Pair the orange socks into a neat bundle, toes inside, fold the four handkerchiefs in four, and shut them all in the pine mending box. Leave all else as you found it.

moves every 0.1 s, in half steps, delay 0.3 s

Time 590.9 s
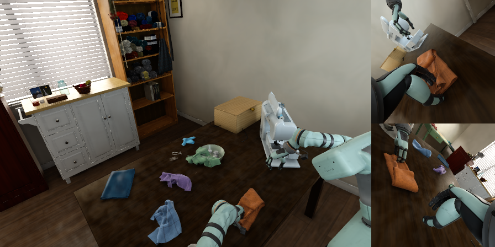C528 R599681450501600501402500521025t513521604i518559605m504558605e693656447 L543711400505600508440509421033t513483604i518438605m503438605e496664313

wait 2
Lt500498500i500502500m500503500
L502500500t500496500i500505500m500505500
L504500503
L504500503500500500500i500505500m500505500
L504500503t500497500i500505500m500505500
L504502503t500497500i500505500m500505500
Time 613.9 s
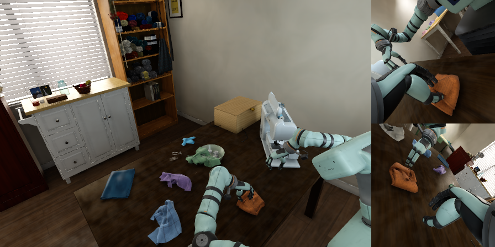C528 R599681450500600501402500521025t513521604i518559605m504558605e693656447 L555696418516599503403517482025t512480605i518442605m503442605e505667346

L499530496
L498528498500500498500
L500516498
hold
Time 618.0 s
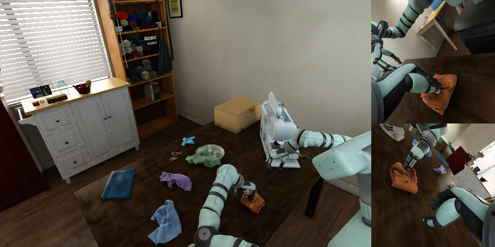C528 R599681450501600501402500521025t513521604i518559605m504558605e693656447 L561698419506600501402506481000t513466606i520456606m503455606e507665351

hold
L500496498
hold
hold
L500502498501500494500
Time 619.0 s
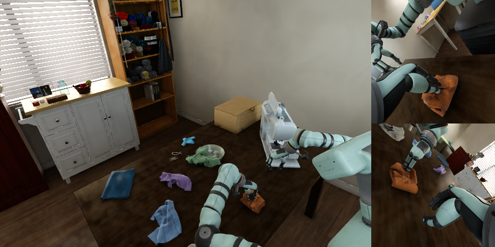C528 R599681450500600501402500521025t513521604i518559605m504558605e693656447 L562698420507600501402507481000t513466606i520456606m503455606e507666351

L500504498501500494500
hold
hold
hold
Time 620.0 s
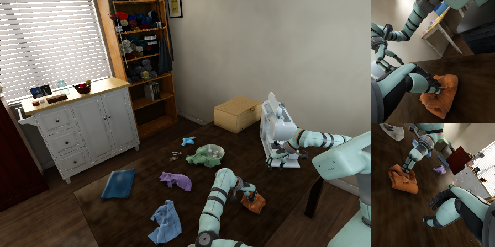C528 R599681450500600501402500521025t513521604i518559605m504558605e693656447 L562700420517599503403517482000t512467606i519456606m503454606e507671349

Lt500502499i500497499m500499500
hold
hold
hold
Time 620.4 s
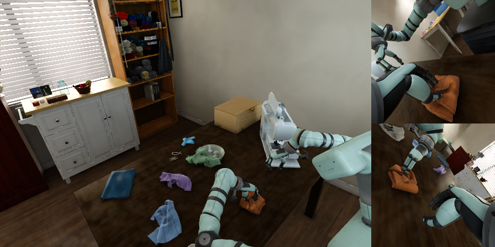C528 R599681450500600501402500521025t513521604i518559605m504558605e693656447 L562700420517599503403517482020t513477604i518443606m503445605e507671349

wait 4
L508494500
L518492501
L524492503
L526492505
L527492505e509494518
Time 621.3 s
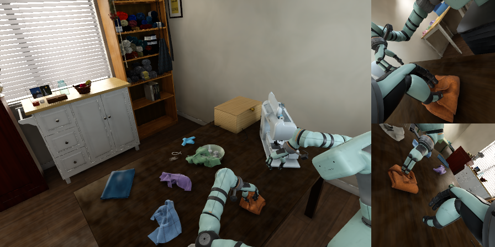C528 R599681450501600501402500521025t513521604i518559605m504558605e693656447 L563700420517599503403517482019t512477604i518445606m503445605e508671349

L530494504
L532496504500500502500
L532498504501500506500
L530498504501500506500
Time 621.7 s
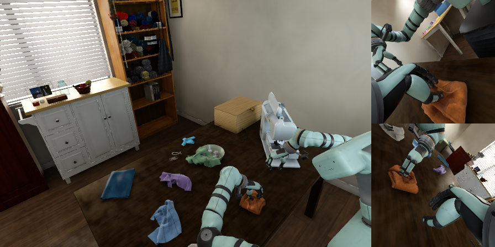C528 R599681450501600501402500521025t513521604i518559605m504558605e693656447 L568699421517599503403517482019t512477604i518445606m503445605e509670352

L528498503499500506500
L526500503
L520502502499500504500
L512500500
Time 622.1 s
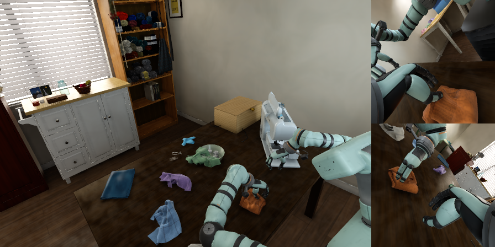C528 R599681450500600501402500521025t513521604i518559605m504558605e693656447 L575699422513599503403514482019t512477604i518445606m503445605e512669356

hold
hold
hold
L502474498499492504500
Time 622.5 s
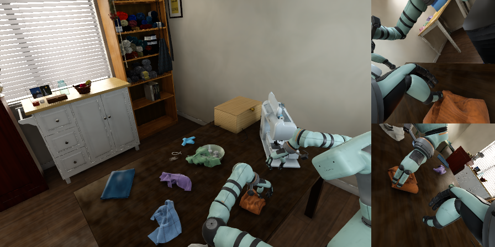C528 R599681450500600501402500521025t513521604i518559605m504558605e693656447 L580700423510599501402510482019t512477604i518445606m503445605e514668360

L506452499499484506500
L507452497499480506500
L499458494499478506500
L482462486499476506500
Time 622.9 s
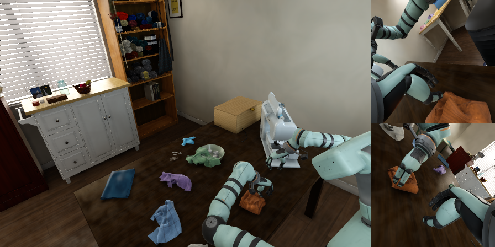C528 R599681450501600500402500521025t513521604i518559605m504558605e693656447 L580696424508600502403508477019t512477604i518445606m503445605e514666360

L465466481497472504500
L448472472497472504500
L437474465497470504500
L434482465497470504500
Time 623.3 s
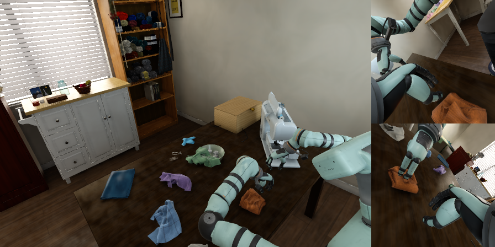C528 R599681450500600500402500521025t513521604i518559605m504558605e693656447 L578688422503600502408504460019t512477604i518445606m503445605e511658358

L431490466497470504500
L435494467498470502500
L437496469500470502500
L437498469500470502500
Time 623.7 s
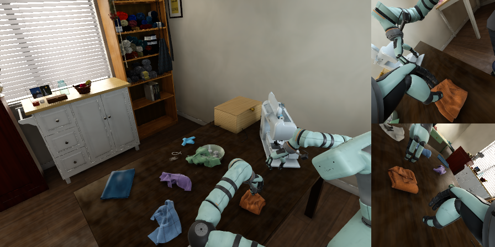C528 R599681450500600500402500521025t513521604i518559605m504558605e693656447 L563684415501600501420501440019t512477604i518445606m503445605e503652345

L439498470498472500500
L442496472500474500500
L446496475500476500500
L448498476500478500500
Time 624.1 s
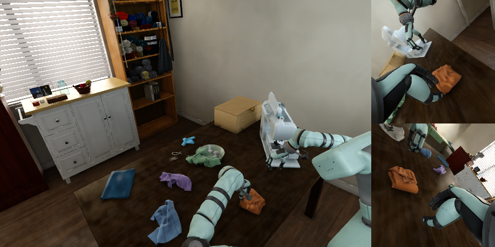C528 R599681450500600500402500521025t513521604i518559605m504558605e693656447 L549684409500600500436500423019t512477604i518445606m503445605e497649330

L455498479500482500500
L474496487500490502500
hold
hold
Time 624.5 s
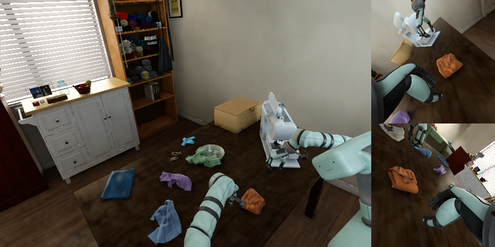C528 R599681450500600501402500521025t513521604i518559605m504558605e693656447 L537684404501600501451501413019t512477604i518445606m503445605e496646318

hold
hold
hold
L502498498
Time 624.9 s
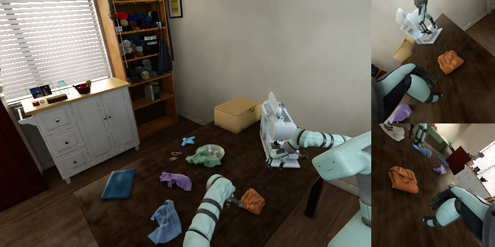C528 R599681450501600501402500521025t513521604i518559605m504558605e693656447 L534683403500600500454500411019t512477604i518445606m503445605e496645315

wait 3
R485498481500508502500t500493500i500506500m500506500 L495494493500494500500
R470500464501514504500t500488500i500511500m500512500 L486490489500488500500
R466502455501516504500t500488500i500511500m500511500 L480488486500484500500
R464504452501518504500m500507500 L479488484500484500500
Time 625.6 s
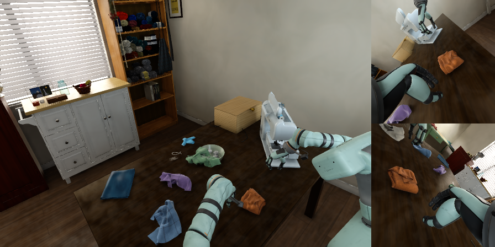C528 R599681450500600500403500523025t513521604i518559605m504558605e693656447 L534684403500600500454500411019t512477604i518445606m503445605e495645315

R462506452503520505500 L479488484500484500500
R462508452503520507500 L479486484500482500500
R462510452501522506500 L477486483500480500500
R464510454501524506500 L477488481500480500500
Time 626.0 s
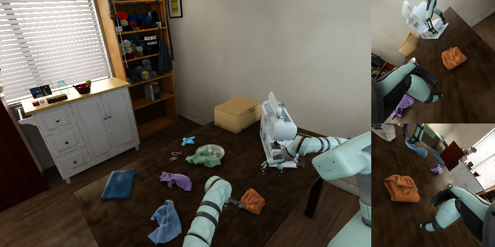C528 R590683440498600502407497535048t513509604i518570605m504570605e685657449 L530682400500600500465500406019t512477604i518445606m503445605e496643310

R468512457503524507500 L477488481500478500500
R471514460503524507500 L477488483500478500500
R473516460503518507500 L477488483500476500500
R477520463503514505500 L477488483500474502500
